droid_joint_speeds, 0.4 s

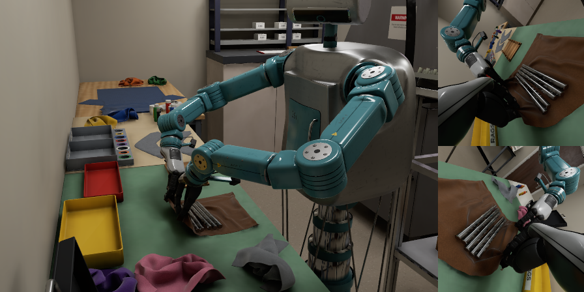R joints 69 31 -78 85 86 -47 -54, 524 -54 61, 28 5 -96, -6 100 3, 0, tips 16 44 122, 22 54 124, 4 54 124. L joints 67 36 -78 94 76 -45 -38, 509 70 63, 28 -1 -96, -7 100 -3, 0, tips 14 -43 122, 24 -52 124, 4 -54 124. Torso joints 341. Base. Camera 712 1114 589, -27 -91 -31, -96 28 0

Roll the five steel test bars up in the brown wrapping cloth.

[-0.16, 0.34, -0.07, 0.76, -0.83, 0.32, 0.50, 1.00, 0.000, 0.000, 0.000, 0.000, 0.000, 0.000, 0.000, 0.000, 0.000, -0.24, 0.23, 0.01, 0.77, -1.21, 0.00, 0.85, 1.00, 0.000, 0.000, 0.000, 0.000, 0.000, 0.000, 0.000, 0.003, 0.000, 0.000, 0.000, 0.000, 0.000]
